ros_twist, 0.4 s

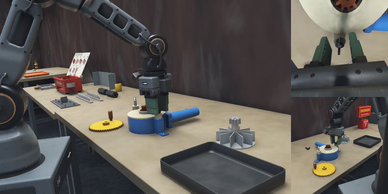R 472 85 79, 0 0 -100, 76 65 0, 38. Base. Camera 353 -709 279, 10 98 -20, 99 -12 -8

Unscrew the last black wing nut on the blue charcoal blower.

twist: {linear: {x: 0.000, y: 0.000, z: 0.001}, angular: {x: 0.00, y: 0.00, z: 0.00}}
gripper: {position: 0.000}
cmd_vel: {linear: {x: 0.000, y: 0.000}, angular: {z: 0.000}}
